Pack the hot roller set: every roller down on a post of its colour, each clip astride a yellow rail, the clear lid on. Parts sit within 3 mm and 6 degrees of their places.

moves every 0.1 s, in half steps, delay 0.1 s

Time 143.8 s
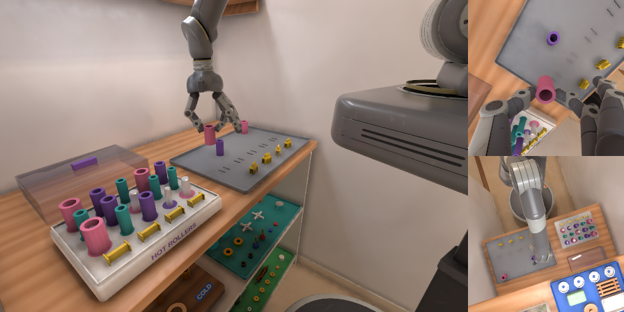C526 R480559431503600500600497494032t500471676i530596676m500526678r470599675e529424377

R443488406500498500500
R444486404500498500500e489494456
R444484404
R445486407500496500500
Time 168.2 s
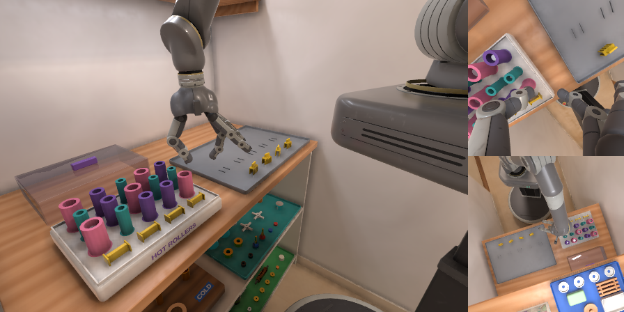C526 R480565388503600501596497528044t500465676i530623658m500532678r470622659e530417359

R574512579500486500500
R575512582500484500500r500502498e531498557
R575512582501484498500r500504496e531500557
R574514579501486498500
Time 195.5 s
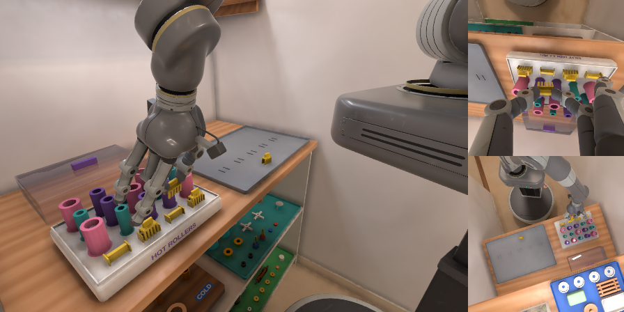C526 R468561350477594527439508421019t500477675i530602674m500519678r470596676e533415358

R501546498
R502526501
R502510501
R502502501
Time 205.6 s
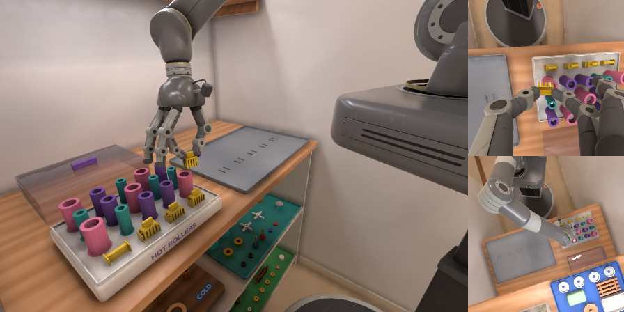C526 R469558378506597477430488429019t500477676i530595676m500519678r470594676e544433406

R443492406492494497500
R443492406492494497500
R444492404492494497500
R446492405492494497500
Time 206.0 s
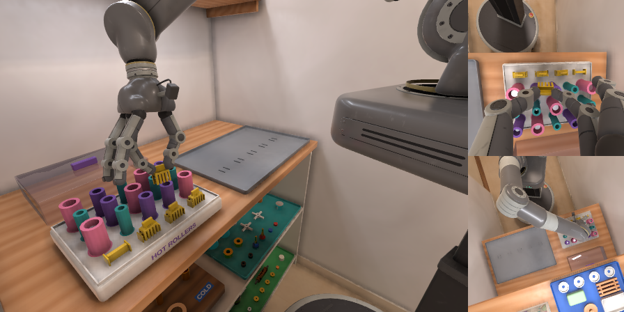C526 R457557357511595472433486427019t500477676i530595676m500519678r470594676e530439400

R447494408492494497500
R448500414492494497500
R457516432494496498500
R471534454496498499500
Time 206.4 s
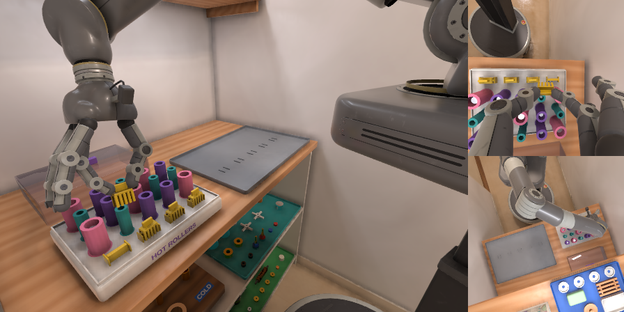C526 R445556337515593468436484424019t500477676i530595676m500519678r470594676e517447391

R487552477497498501500
R497562493e481542504
R498556499e487536508
R499540502
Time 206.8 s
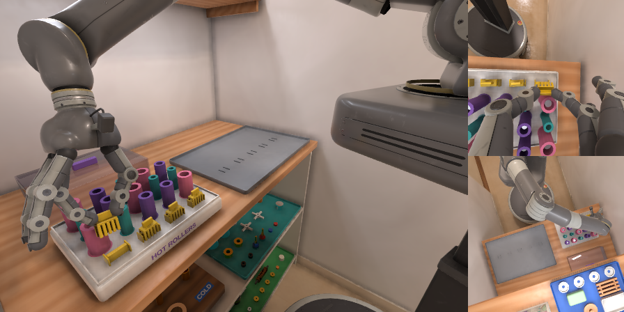C526 R441564330517593466438484424019t500477676i530595676m500519678r470594676e510456387

R501522503
hold
R502500501
hold
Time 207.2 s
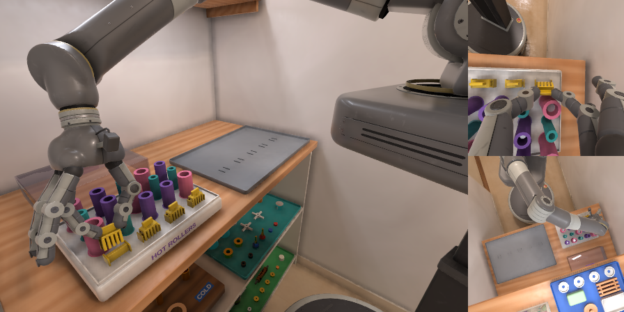C526 R441572330517593466438483424019t500477676i530595676m500519678r470594676e509460388

R500500500
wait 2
R502504501
R502506501502500501500
R502508501
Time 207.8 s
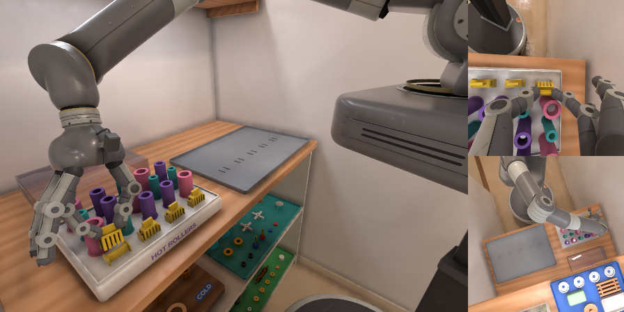C526 R441572330516593466438483424019t500477676i530595676m500519678r470594676e509460388

R500506500503500499500
R499506497509500494500
R499506494514500490500
R501506491511500491500
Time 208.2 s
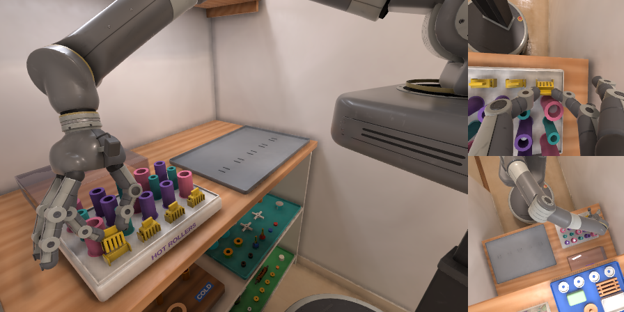C526 R441574330518594469437487423019t500477676i530595676m500519678r470594676e508460386

R503504492511500495500
R507504493514500507500
R510504490520500521500
R512508489521498526500
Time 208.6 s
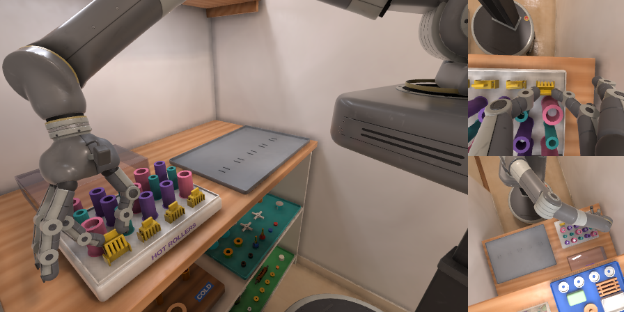C526 R442575329519596478437495423019t500477676i530595676m500520678r470594676e505458379

R512510489521496526500
R510510492519498522500
R508508491514498519500
R505506496509500511500
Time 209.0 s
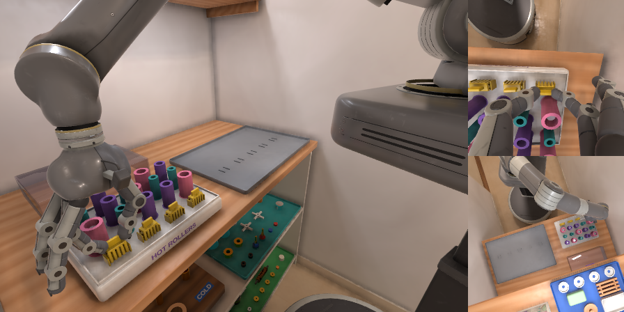C526 R444578327501600493439495421019t500477676i530595676m500520678r470594676e508447372

R503502499502500504500
hold
hold
R502502501t500506498m500491498
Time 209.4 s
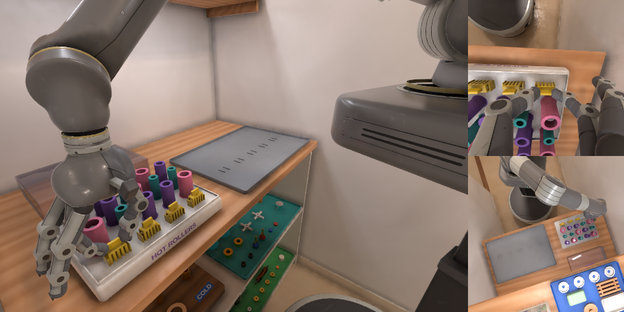C526 R444578326496600496439495421019t500477676i530595676m500520678r470594676e509444370

R500504500t500502499m500497499
Rt500499500m500501500
R500502500t500498500m500502500
R500490500t500496500m500503500
R499474502t500495500m500504500
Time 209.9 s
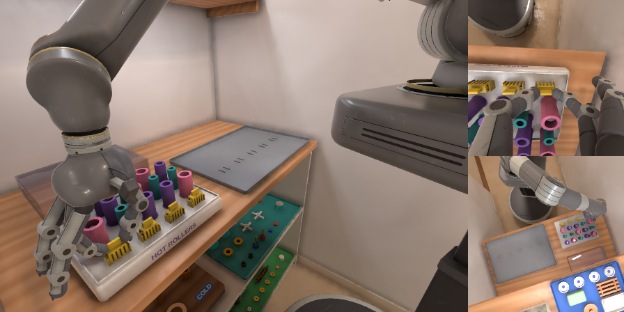C526 R444578326496600496439495421022t500476675i530595676m500522678r470594676e509444370

R499448504t500488500i500514493m500512500r500514493
R496430509502500501500t500487500i500517491m500513500r500517491
R483434525t500490500i500520488r500521488
R467452541503500502500i500517488r500515490e515490517
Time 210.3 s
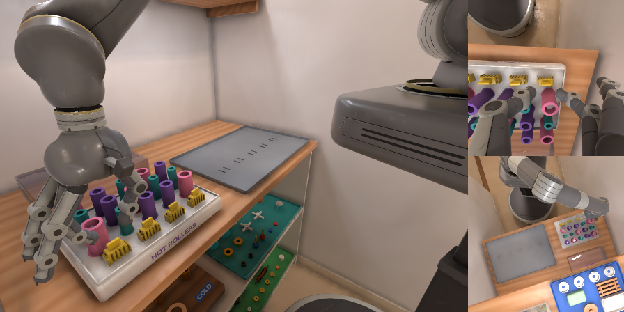C526 R444568328495600497439495421041t500467676i530605671m500531678r470605671e513438370

R451474566504500505500i500513490r500512491
R440492580505502506500r500508493
R436500587507502507500i500504497
R433502588506500509500i500502498r500503497
